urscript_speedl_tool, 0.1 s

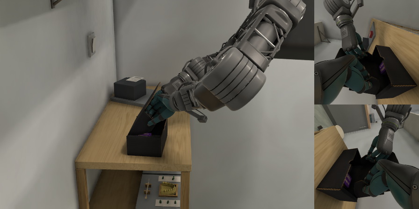R -10 489 1263, -71 68 16, -35 -14 -93, 0, tips 13 39 124, 20 52 124, 3 51 125, -12 59 120. L -27 489 1141, -72 69 7, 5 15 -99, 0, tips 16 -37 124, 22 -50 125, 5 -50 124, -12 -57 121. Base. Camera 1473, 0 35 94, 100 1 0

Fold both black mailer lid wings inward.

speedl(in_tool([0.070, -0.010, 0.011, -0.20, -0.80, 0.06]), a=5) # right
rq_move(255) # right
set_thumb([0.010, 0.002, -0.006]) # right
set_index([0.000, 0.000, 0.000]) # right
set_middle([0.000, 0.000, 0.000]) # right
set_ring([0.000, 0.000, 0.000]) # right
speedl(in_tool([0.069, 0.016, 0.019, 0.21, -0.77, -0.02]), a=5) # left
rq_move(255) # left
set_thumb([0.000, 0.000, 0.000]) # left
set_index([0.000, 0.000, 0.000]) # left
set_middle([0.000, 0.000, 0.000]) # left
set_ring([0.000, 0.000, 0.000]) # left
set_base([0.000, 0.000, 0.00])
